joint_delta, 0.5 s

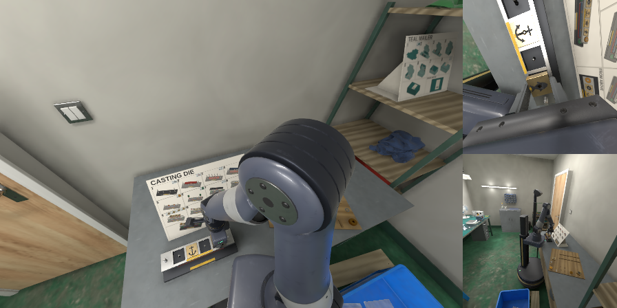R joints -57 27 120 9 35 -70, 203 253 109, -9 3 -100, 87 49 -7, 42. Torso joints 537. Base. Head 9 45. Camera 21 167 765, 70 11 -71, 16 -99 0

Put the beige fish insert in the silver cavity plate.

R511513509534473457490 B500500500
